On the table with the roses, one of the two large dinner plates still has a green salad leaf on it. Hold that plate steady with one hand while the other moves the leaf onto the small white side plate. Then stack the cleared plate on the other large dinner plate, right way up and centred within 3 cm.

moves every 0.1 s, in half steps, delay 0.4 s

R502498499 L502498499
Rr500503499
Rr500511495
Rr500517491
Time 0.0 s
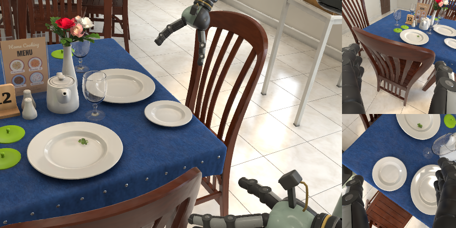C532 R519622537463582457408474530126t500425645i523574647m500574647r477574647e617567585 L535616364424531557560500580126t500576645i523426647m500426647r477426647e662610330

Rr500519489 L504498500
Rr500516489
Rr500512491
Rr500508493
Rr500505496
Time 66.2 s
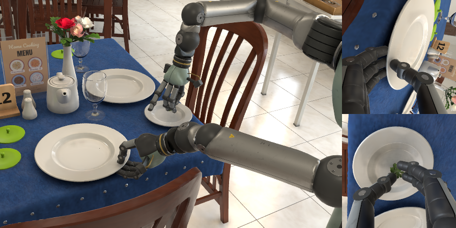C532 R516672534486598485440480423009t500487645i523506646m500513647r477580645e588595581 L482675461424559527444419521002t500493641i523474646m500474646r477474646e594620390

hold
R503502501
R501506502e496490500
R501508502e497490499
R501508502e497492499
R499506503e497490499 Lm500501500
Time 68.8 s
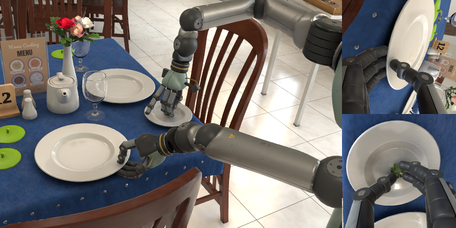C532 R515677535486598485440480423017t500483644i523515646m500517647r477598634e588592581 L482675461424559527444419520002t500493641i523474646m500474646r477474646e594620390

R503496501r500504496
Rt500497500r500501499
R502494499t500496500i500503500m500503500
R504492498t500499500i500501500m500501500
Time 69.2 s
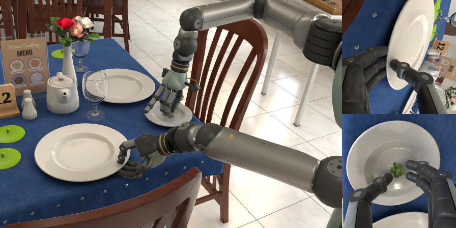C532 R515677535486598485440480423023t500479645i523520646m500520647r477601630e587592581 L482675461424559527444419520002t500493641i523474646m500474646r477474646e594620390

R504488498t500497500i500503500m500504500
R502482499t500494500i500506500m500506500
R502472499
R504460498e502490499
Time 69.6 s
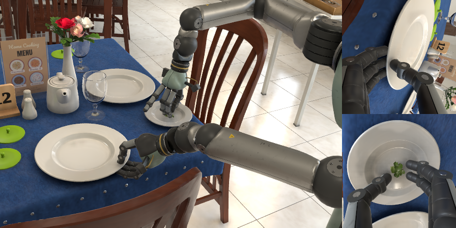C532 R515676535486598485440480423028t500476645i523522646m500522647r477603629e588592581 L482675461424559527444419520002t500493641i523474646m500474646r477474646e594620390

R504454498e499484498
R502454499e497480499
R502466499e496486500
R503480501e498488501
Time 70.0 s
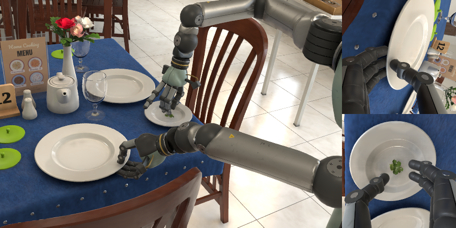C532 R515672535486598485440480423037t500472645i523527647m500527647r477602629e588591581 L482675461424559527444419521002t500493641i523474646m500474646r477474646e594620390

Li500501500
R504498498 Lm500502500
hold
hold
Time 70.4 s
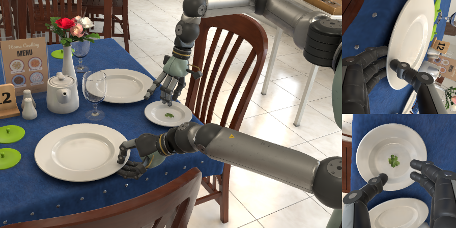C532 R515663535486598485440480423039t500471645i523528647m500528647r477602629e588587581 L481675461424559527444419520002t500493641i523474646m500474646r477474646e594620390

hold
Rt500496502i500504502m500504501r500498502
Rt500483504i500517503m500517503r500490507 Lm500502499
Rt500470504i500528503m500533503r500481513
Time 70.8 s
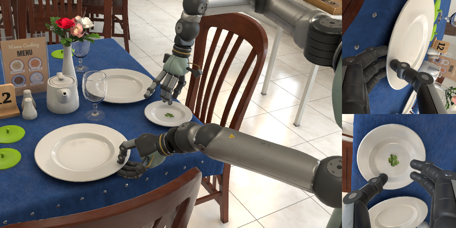C532 R515663535486598485440480423039t500471645i523528647m500528647r477602629e588587581 L482675461424559527444419521002t500493641i523474646m500474646r477474646e594620390

Rt500460499i500538499m500535500r500476514
Ri500527497m500530496r500481510
Rt500482496i500518496
Rt500490496
Rt500494498i500505499
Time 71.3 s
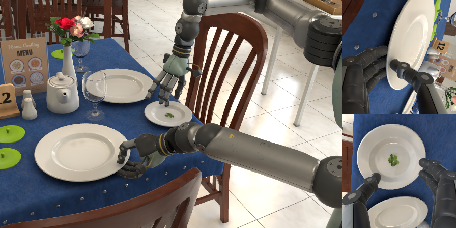C532 R515663535486598485440480423095t500445650i523556650m500557651r477585641e588587581 L482675461424559527444419521002t500493641i523474646m500474646r477474646e594620390

Rt500497499i500500499m500500499r500498501
R500496496500490504500t500503499i500495500m500496500r500495500 Li500501500m500501500
R497496490502478508500t500508500i500492500m500493500r500492500e499486498 Lt500501500i500499500m500499500r500499500
R493498481505460513500t500510500i500490500m500491500r500490500e500474500
